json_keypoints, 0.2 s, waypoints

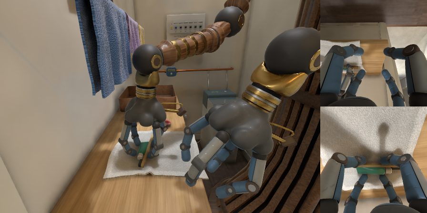R 606 184 882, 11 0 -99, 77 63 8, 59, tips 0 -40 178, 38 0 178, 0 38 178, -38 0 178. L 449 346 929, 47 0 -88, -62 71 -33, 80, tips 0 50 179, 49 0 179, 0 -50 179, -50 0 179. Base. Camera 534 632 1202, 3 -93 -36, -100 -2 -3
{"right": {"points": [593.6, 183.6, 1001.2, 576.2, 158.6, 878.6, 636.8, 208.4, 885.1], "thumb": [0.0, -40.5, 177.6], "index": [38.5, -0.2, 177.6], "middle": [-0.2, 37.9, 177.6], "ring": [-38.2, -0.1, 177.8]}, "left": {"points": [392.0, 345.9, 1035.2, 417.6, 381.1, 912.7, 479.8, 310.4, 946.1], "thumb": [0.0, 49.8, 178.9], "index": [49.4, 0.0, 178.9], "middle": [-0.1, -49.7, 178.9], "ring": [-49.6, 0.1, 179.0]}, "base": [0.0, 0.0, 0.000]}

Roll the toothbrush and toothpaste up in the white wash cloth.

{"right": {"points": [593.1, 183.0, 999.2, 575.5, 157.6, 876.5, 637.2, 208.3, 883.4], "thumb": [0.0, -40.4, 178.2], "index": [37.7, -0.2, 177.7], "middle": [-0.2, 36.5, 177.3], "ring": [-36.9, -0.1, 177.2]}, "left": {"points": [392.1, 345.9, 1035.2, 417.6, 381.2, 912.7, 479.9, 310.3, 946.1], "thumb": [0.0, 49.9, 178.9], "index": [49.2, 0.0, 178.8], "middle": [-0.1, -49.4, 178.8], "ring": [-49.8, 0.1, 178.9]}, "base": [0.2, 0.0, 0.000]}
